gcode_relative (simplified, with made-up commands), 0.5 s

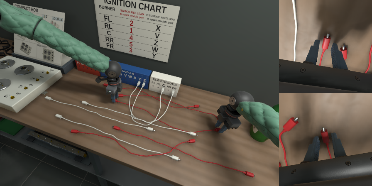R 776 -620 27, 0 0 -100, -93 -37 0, 28. L 785 -15 28, 0 0 -100, 100 1 0, 28. Base. Camera 231 -292 663, 71 16 -69, 29 -96 7

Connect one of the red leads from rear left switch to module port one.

T1 G91 G1 X-0.6 Y0.2 Z-11.8
T2 G91 G1 X-0.6 Y0.3 Z-12.9
